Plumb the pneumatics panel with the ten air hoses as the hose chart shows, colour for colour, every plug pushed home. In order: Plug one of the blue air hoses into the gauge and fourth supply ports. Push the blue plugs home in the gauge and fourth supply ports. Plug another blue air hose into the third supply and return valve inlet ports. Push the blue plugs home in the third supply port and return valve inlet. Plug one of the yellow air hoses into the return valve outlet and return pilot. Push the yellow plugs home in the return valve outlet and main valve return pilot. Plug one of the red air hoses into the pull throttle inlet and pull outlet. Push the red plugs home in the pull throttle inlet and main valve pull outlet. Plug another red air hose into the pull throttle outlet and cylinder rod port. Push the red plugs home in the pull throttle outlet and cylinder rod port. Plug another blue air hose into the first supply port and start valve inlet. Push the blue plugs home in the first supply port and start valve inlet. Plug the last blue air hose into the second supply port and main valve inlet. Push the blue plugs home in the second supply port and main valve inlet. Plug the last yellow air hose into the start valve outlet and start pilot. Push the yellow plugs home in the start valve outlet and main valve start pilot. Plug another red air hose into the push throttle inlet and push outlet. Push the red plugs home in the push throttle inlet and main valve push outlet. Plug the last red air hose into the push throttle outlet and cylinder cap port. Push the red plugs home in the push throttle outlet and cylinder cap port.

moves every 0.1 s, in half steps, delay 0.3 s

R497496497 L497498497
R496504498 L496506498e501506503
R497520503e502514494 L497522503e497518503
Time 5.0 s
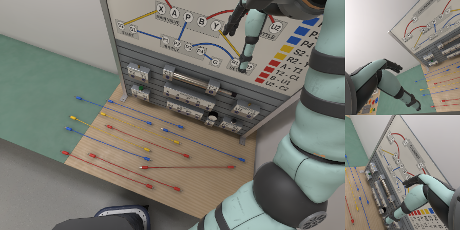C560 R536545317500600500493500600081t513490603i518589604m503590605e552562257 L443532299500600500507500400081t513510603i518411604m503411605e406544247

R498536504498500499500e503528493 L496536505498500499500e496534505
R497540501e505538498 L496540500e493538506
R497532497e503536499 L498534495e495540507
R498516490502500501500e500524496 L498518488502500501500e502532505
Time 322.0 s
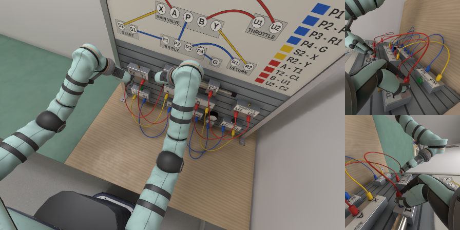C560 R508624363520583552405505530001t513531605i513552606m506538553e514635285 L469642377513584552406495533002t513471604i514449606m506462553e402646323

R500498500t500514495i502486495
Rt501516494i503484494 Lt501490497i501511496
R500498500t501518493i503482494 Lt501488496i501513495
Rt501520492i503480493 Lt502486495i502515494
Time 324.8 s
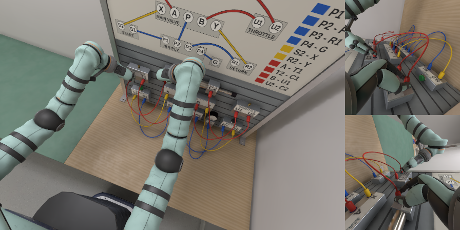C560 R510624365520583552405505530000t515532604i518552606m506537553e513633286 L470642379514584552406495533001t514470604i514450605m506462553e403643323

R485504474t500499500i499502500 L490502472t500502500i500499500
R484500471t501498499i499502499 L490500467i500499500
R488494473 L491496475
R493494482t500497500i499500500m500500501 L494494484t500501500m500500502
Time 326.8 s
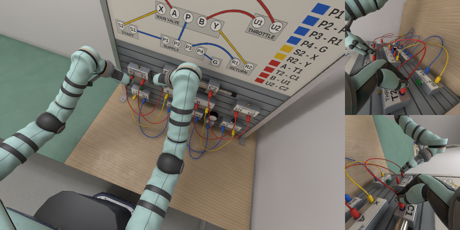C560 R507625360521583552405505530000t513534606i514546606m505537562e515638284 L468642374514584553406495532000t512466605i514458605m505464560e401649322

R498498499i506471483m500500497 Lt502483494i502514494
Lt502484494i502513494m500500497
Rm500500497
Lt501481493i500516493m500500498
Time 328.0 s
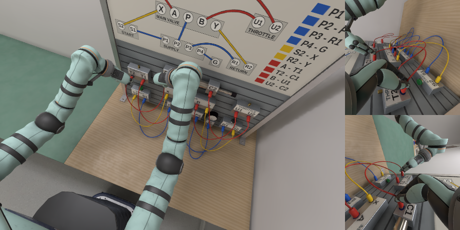C560 R507624361520583552405505530000t514534606i515540605m505538553e514637285 L468642375514584552406495533000t512467606i515458605m505462553e402648322

R511508524 L507506525t504469485i506527484
L507506525t503474488i504523488
R508508517 Lt502479491i503518491m500500501
Lt502481493i503516493m500500502
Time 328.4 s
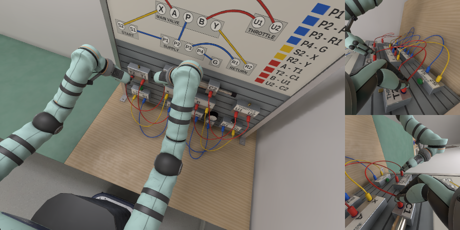C560 R508624362520583552405505530000t514534606i515540605m505538553e514635285 L468642375514584552406495532000t512466605i515458605m505462553e402646322

Lt501486496i501511496m500500503
Lt501489497i501509497m500501503
Lm500501503
Lt502487496
Ri505474484 Lt502486495i502510496
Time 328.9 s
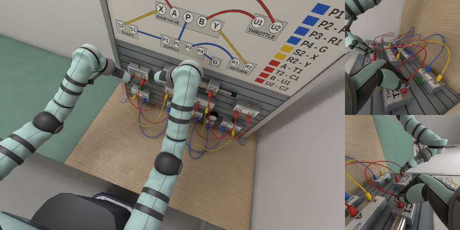C560 R508624362520583552405505530000t514534606i515540605m505538553e514635285 L469642376514584553406495532000t512468606i514457605m505463555e402646323

R507508509t501525489i503481489m500499501 L502504512t502490497i501506498m500500502
R504508502t499507496i500498498m500499505e496512500 L497506501t501500498i499496500m500500503
R501506498t498491499i498514501m500500507 L496504498t501508499i498486501m500500504
R499500497t499488499i498518501m500501506 L498498499t501510499i498484500m500500504
R497488492t499487499i498520501m500500505 L495484491t500510499i498485498m500500502
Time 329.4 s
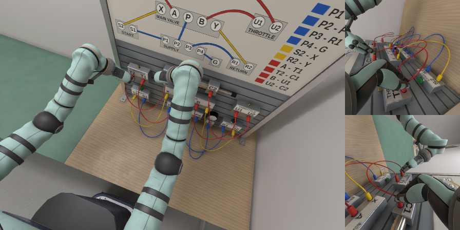C560 R508624362520583552405505530000t514533606i515540605m505537553e513636285 L469642376514584553406495532000t512469606i515458605m505464558e402647322

R494476484t499493499i497519501 L493472482t500505500i499493499
R488474473t500498500i498516501m500499502 L490474472i500498500
R484478461i499503501 L484480461i500501500e499514497
R482480442i500496501 L477480442e491524496
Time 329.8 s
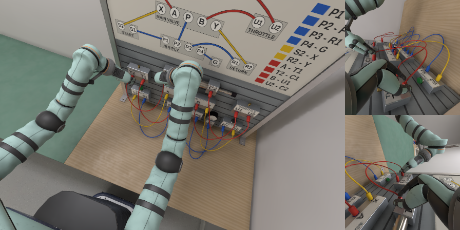C560 R508623361521583552405505530014t513521604i513558604m505537562e514636285 L468640375513584553406495532013t513479604i512442605m505464562e401647323

R477478422i501494501 L471478426i500501500e481524498
R475474411 L464476417
R477476407 L459478413
R486484407 L452482418
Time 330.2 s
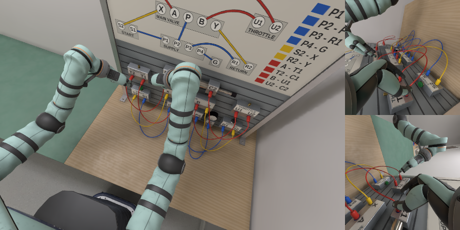C560 R504619352521582552405505530015t513521605i512561606m505537562e519640282 L465637366514584553405495532013t513479605i513442605m505464562e398651322

R496490409e558498457 L446488429
R503494427e544498464 L451494446497502501500
R506498450e529500473 L460498465
R505500474 L477498483
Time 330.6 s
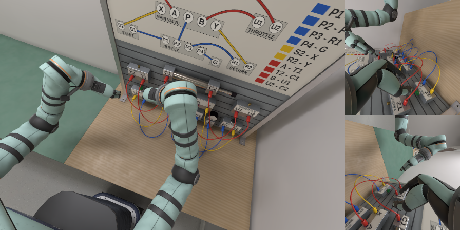C560 R501615331522582553405505531013t513521605i513558606m505537562e533639273 L455633347514583554405495532013t513479605i513442605m505464562e387653325

R502498490
hold
L498498499
hold
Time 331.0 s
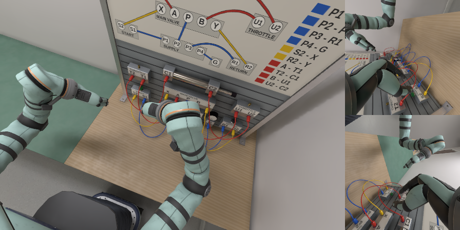C560 R502615322521583552405505530013t513521605i513558606m505537562e537639269 L448633341514584553406495533013t513479605i513442605m505464562e381653325

hold
hold
hold
hold
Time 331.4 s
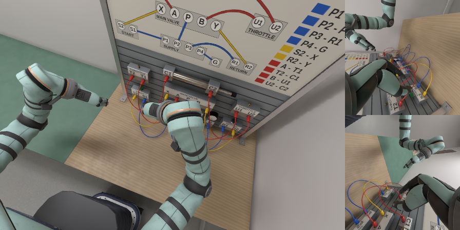C560 R502615322521583552405505530013t513521605i513558606m505537562e537639269 L448633341514584553406495533013t513479605i513442605m505464562e381653326

hold
hold
hold
hold
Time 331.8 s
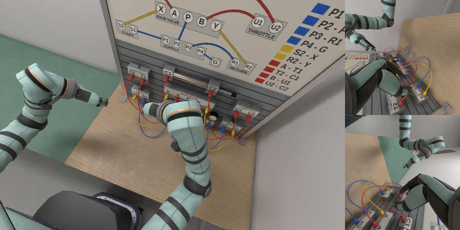C560 R502615322521583552405505530013t513521605i513558606m505537562e537639269 L448633341514584553406495533013t513479605i513442605m505464562e381653326

hold
hold
hold
hold
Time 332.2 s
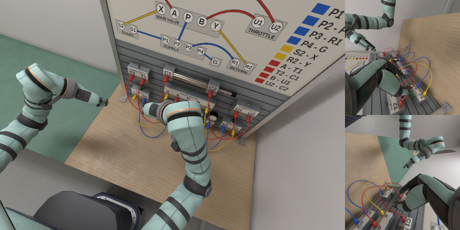C560 R502615322521583552405505530013t513521605i513558606m505537562e537639269 L448633341514584553406495533013t513479605i513442605m505464562e381653326

done
